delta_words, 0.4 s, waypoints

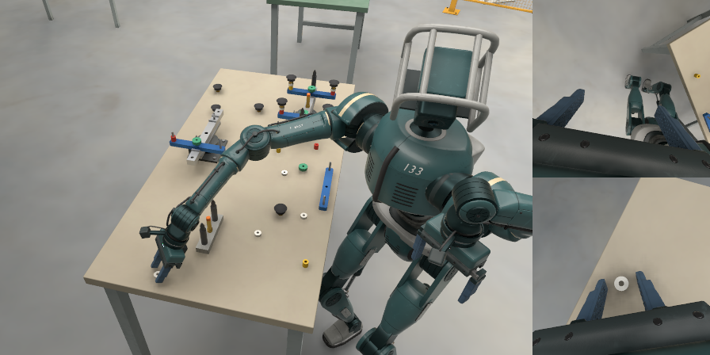R -309 1044 748, -46 87 -20, -40 0 92, 46. L 350 722 513, 0 100 0, -53 0 85, 110. Base. Camera 1065, 0 67 74, 100 -1 0

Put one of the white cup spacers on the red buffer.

R down 4 B500500500
